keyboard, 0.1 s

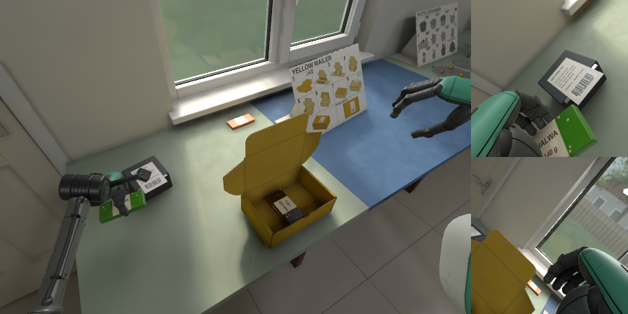R 342 303 401, -39 86 32, -67 -50 54, 42, tips 15 18 124, 21 76 125, 4 75 125, -13 76 121, -27 78 109. L -310 549 386, -1 100 0, 36 1 -93, 51, tips 16 -15 124, 21 -81 125, 4 -82 125, -12 -78 121, -28 -78 109. Base. Camera 679, -1 70 71, 100 2 0

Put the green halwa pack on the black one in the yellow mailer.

L> d22 r1 s6 e4 x14
